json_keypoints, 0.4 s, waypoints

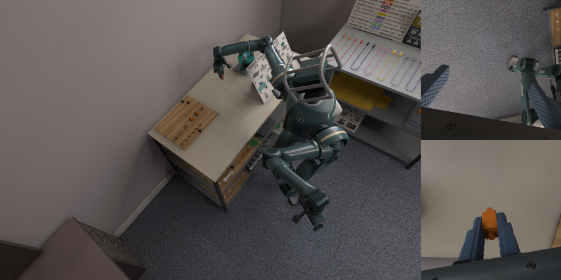R 292 -638 158, 0 0 -100, 71 71 0, 18. L 314 475 379, 0 0 -100, 0 -100 0, 110. Base. Camera 632 667 1548, -5 -52 -85, -93 34 -15
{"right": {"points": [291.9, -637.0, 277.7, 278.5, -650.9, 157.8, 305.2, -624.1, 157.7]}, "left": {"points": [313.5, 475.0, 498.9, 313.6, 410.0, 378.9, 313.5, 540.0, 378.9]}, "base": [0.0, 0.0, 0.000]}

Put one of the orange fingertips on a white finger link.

{"right": {"points": [202.8, -679.9, 302.4, 187.8, -684.4, 182.4, 217.7, -677.0, 182.4]}, "left": {"points": [313.8, 474.6, 498.5, 313.8, 409.6, 378.5, 313.8, 539.6, 378.5]}, "base": [-0.2, -0.1, 0.000]}
